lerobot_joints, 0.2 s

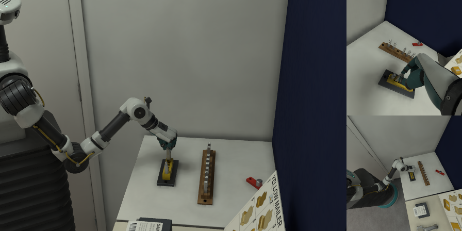R joints 25 0 105 -13 -92 33, 538 -264 110, 10 14 -98, 83 -56 1, 2, tips 15 33 124, 16 55 125, 7 45 63, -10 42 56, -22 42 51. Torso joints 375. Base. Camera -86 -1623 1081, 38 79 -48, 90 -44 -1
{"j1.pos": 24.6, "j2.pos": 0.1, "j3.pos": 104.9, "j4.pos": -13.2, "j5.pos": -91.5, "j6.pos": 32.7, "grip.pos": 2, "thumb_x.pos": 15.4, "thumb_y.pos": 32.9, "thumb_z.pos": 124.2, "index_x.pos": 16.1, "index_y.pos": 55.4, "index_z.pos": 125.3, "middle_x.pos": 6.8, "middle_y.pos": 44.7, "middle_z.pos": 62.8, "ring_x.pos": -9.7, "ring_y.pos": 42.1, "ring_z.pos": 56.3, "little_x.pos": -21.9, "little_y.pos": 41.5, "little_z.pos": 50.7, "t1.pos": 375.2, "forward.pos": 0.0, "left.pos": 0.0, "turn_left.pos": 0.0}

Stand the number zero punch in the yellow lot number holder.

{"j1.pos": 25.0, "j2.pos": 0.3, "j3.pos": 103.8, "j4.pos": -13.3, "j5.pos": -91.7, "j6.pos": 33.1, "grip.pos": 0, "thumb_x.pos": 16.2, "thumb_y.pos": 41.0, "thumb_z.pos": 122.1, "index_x.pos": 17.1, "index_y.pos": 47.4, "index_z.pos": 122.9, "middle_x.pos": 6.8, "middle_y.pos": 44.7, "middle_z.pos": 62.7, "ring_x.pos": -9.8, "ring_y.pos": 42.2, "ring_z.pos": 56.2, "little_x.pos": -21.4, "little_y.pos": 41.2, "little_z.pos": 50.9, "t1.pos": 375.2, "forward.pos": 0.0, "left.pos": 0.0, "turn_left.pos": 0.0}
